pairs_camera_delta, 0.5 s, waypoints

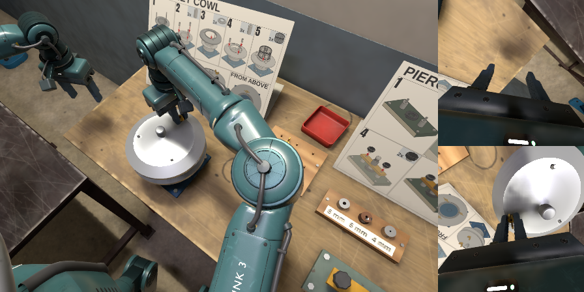R -95 -72 661, 5 49 87, -74 61 -29, 13. L -374 -142 759, 5 49 87, -97 -17 15, 68. Base. Camera 690, -5 -49 -87

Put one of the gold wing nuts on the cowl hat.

R: position x=+0 y=+2 z=+4 rotation rx=+0.5 ry=+4.7 rz=+8.4 grip=-4 | L: position x=+0 y=+0 z=+0
